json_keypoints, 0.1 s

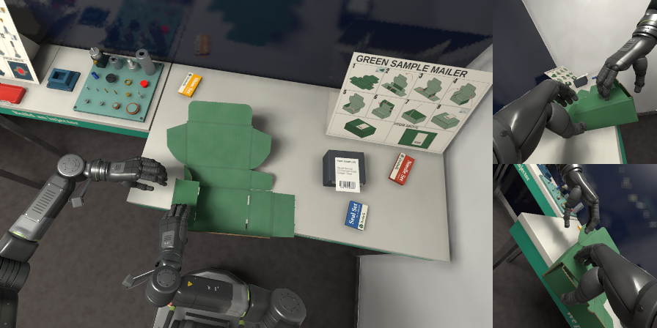R 393 79 877, 34 -11 -93, 87 40 28, 80, tips 15 0 125, 21 95 125, 4 94 125, -13 95 121, -27 95 107. L 495 175 913, -3 -64 -77, -30 74 -60, 49, tips 15 -15 124, 21 -79 126, 4 -79 126, -12 -79 122, -28 -81 110. Base. Camera 328 -133 1715, 33 6 -94, 18 -98 0
{"right": {"points": [351.8, 92.1, 989.1, 349.5, 58.8, 863.4, 436.8, 98.7, 891.0], "thumb": [14.9, -0.2, 124.6], "index": [21.1, 95.0, 125.2], "middle": [4.4, 94.3, 125.3], "ring": [-12.5, 94.9, 121.5], "little": [-27.2, 95.4, 106.8]}, "left": {"points": [498.6, 251.9, 1005.6, 484.3, 200.7, 892.6, 505.0, 149.7, 934.2], "thumb": [14.6, -14.9, 124.5], "index": [21.2, -78.8, 125.8], "middle": [3.8, -79.0, 125.5], "ring": [-12.5, -79.4, 121.6], "little": [-27.7, -80.9, 109.6]}, "base": [0.0, 0.0, 0.000]}

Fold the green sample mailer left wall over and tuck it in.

{"right": {"points": [353.1, 91.6, 986.1, 349.9, 57.6, 860.9, 436.7, 96.9, 887.0], "thumb": [14.9, -0.3, 124.7], "index": [21.2, 92.2, 125.9], "middle": [4.4, 94.5, 125.3], "ring": [-12.6, 94.7, 121.5], "little": [-27.2, 95.5, 106.9]}, "left": {"points": [514.3, 257.5, 997.6, 487.9, 204.5, 886.9, 520.2, 152.7, 928.7], "thumb": [14.6, -11.3, 124.5], "index": [21.2, -80.8, 125.8], "middle": [3.8, -81.0, 125.5], "ring": [-12.4, -81.4, 121.6], "little": [-27.8, -84.8, 109.6]}, "base": [0.1, 0.0, 0.000]}
